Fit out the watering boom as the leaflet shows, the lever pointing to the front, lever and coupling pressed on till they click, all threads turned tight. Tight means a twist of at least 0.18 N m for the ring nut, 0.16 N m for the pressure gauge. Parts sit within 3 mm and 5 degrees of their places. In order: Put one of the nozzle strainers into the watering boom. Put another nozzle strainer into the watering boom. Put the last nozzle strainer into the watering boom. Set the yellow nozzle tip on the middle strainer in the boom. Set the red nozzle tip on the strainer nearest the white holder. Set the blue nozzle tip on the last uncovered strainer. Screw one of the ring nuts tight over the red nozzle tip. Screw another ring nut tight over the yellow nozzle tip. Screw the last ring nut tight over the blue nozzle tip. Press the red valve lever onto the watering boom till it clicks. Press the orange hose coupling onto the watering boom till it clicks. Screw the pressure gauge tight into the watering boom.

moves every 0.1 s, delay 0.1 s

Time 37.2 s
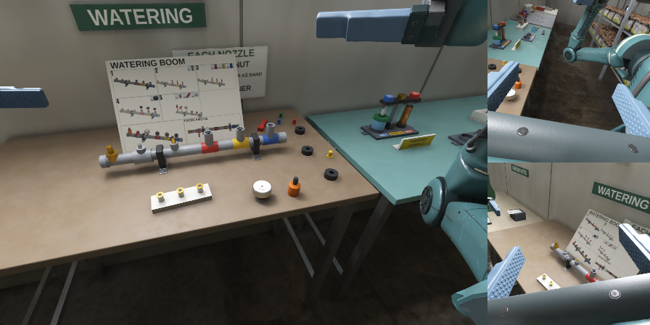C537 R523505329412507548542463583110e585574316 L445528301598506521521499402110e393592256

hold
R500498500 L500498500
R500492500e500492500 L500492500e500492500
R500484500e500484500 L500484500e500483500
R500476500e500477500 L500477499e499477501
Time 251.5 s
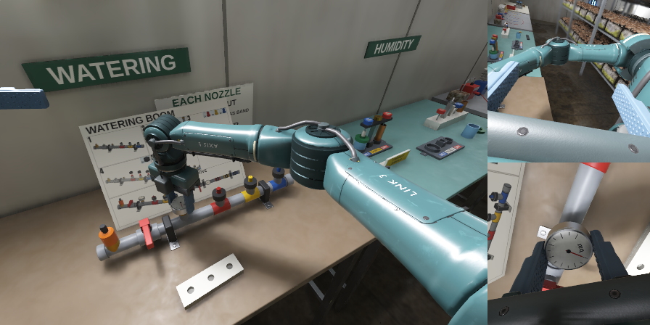C537 R458616353499600500583501444049e528555324 L445529301598506521521499402110e393592256

R500500500501555499500
R500500500500556500500
R500500500500553500500
R500500500500536500500
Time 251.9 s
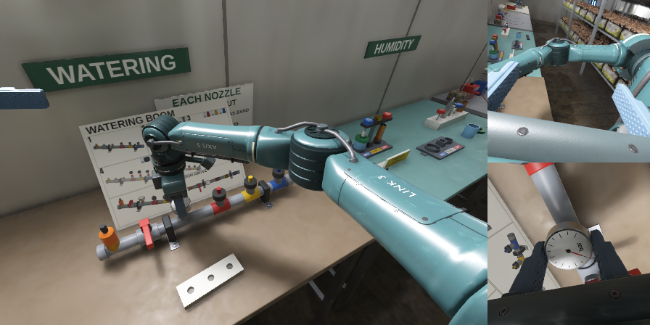C537 R458616353500600500522500402050e527556324 L445529301598506521521499402110e393592256

R502500501501519500500
hold
hold
R502500500500503500511
hold
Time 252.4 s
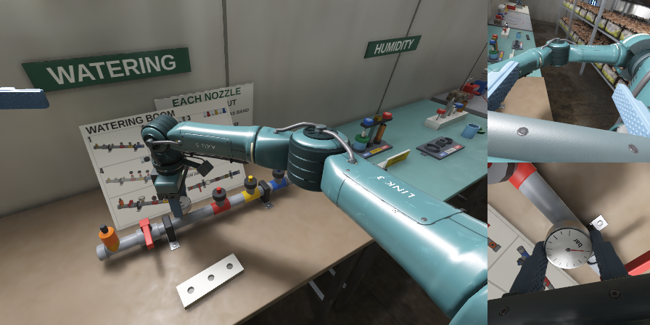C537 R458616353500600500500500400049e527556324 L445529301598506521521499402110e393592256

hold
hold
hold
hold
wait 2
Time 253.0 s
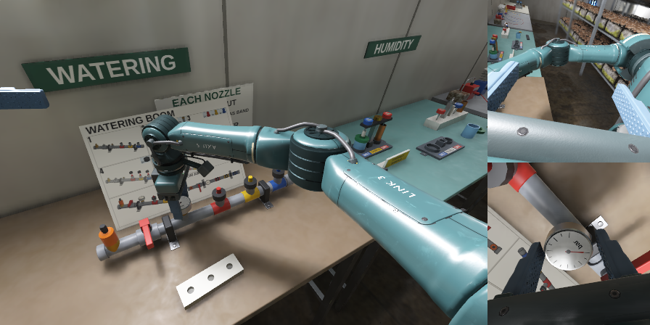C537 R458616353500600500498500400060e527556324 L445529301598506521521500402110e393592256

hold
Re499494501
Re500488501
Re500483501
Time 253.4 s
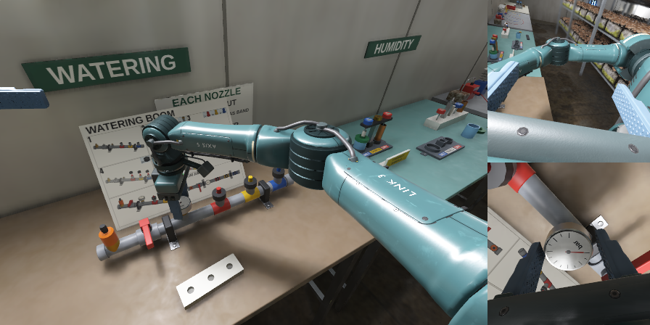C537 R458615353500600500498500400060e527555324 L445529301598506521521499402110e393592256

R500500500e497482501
Re496482500
R500497501e497481500
R500488500e499482500 Le500499498
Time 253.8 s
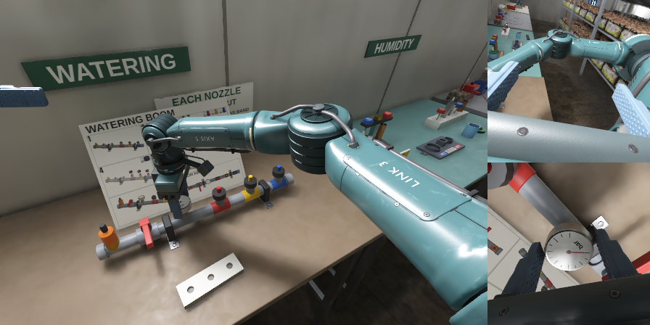C537 R458615353500600500498500400060e526548324 L445528301598506521521499402110e393592256

R501479498
R505470492
R509465485
R514465476
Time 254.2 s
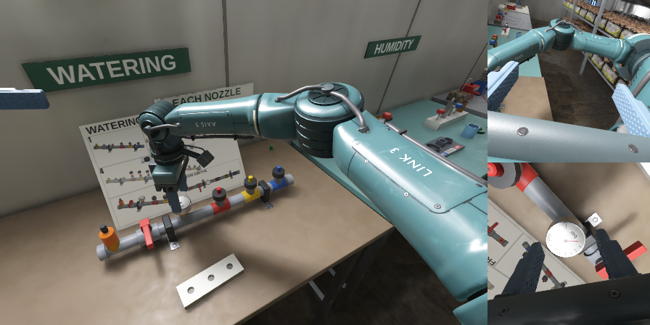C537 R460604350500600500498500400060e530538325 L445529301598506521521499402110e393592255

R515468471e522465500
R515474471e514445490
R515480474e506439483
R513484478e503449481
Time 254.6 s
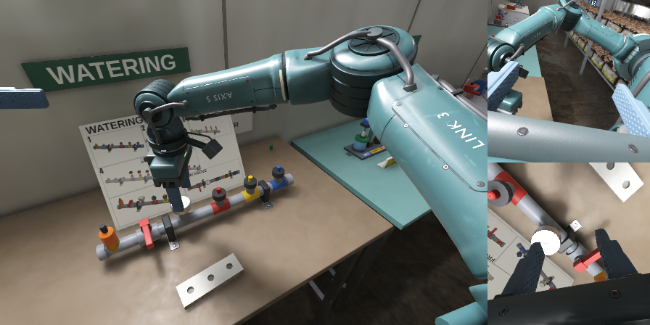C537 R466592338500600501498501400060e537518322 L445529301598506521521499402110e393592256

R510488483e502466485
R506494491e501483491
R502498497
hold
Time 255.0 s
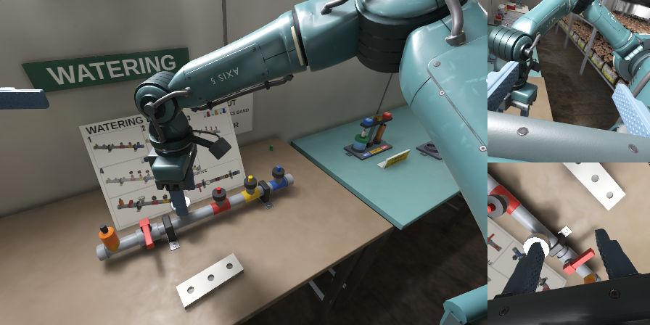C537 R469589334500600501498501400060e537508318 L445529301598506521521499402110e393592256

hold
hold
hold
hold
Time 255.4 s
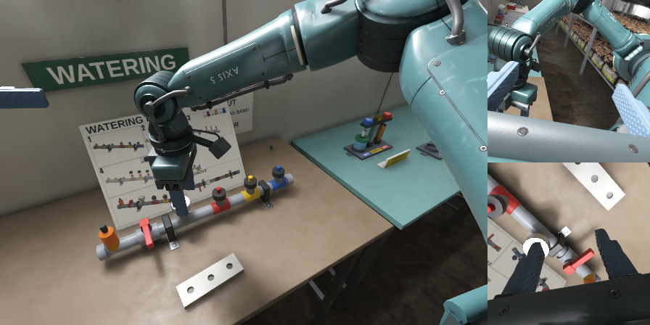C537 R469589334500600500498500400060e537508318 L445529301598506521521499402110e393592256

hold
hold
hold
hold
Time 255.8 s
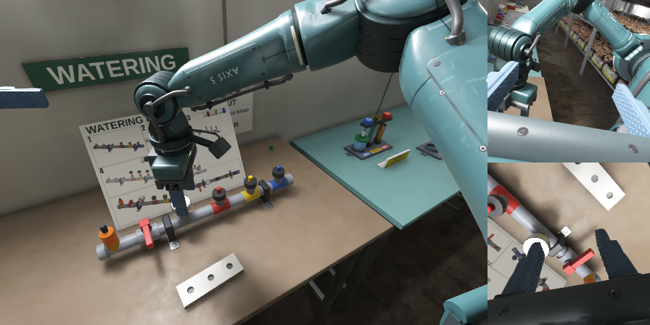C537 R469589334500600500498500400060e537508318 L445529301598506521521499402110e393592256

done
